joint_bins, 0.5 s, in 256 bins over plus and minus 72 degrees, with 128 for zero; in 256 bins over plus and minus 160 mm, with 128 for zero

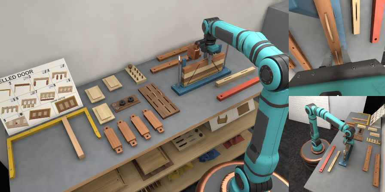R joints 9 2 100 0 78 -106, 668 -96 140, 0 0 -100, -99 -12 0, 26. Base. Camera -309 616 915, 72 -22 -66, -35 -93 -8

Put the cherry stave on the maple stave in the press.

128 128 128 128 128 128 92 128 128 128
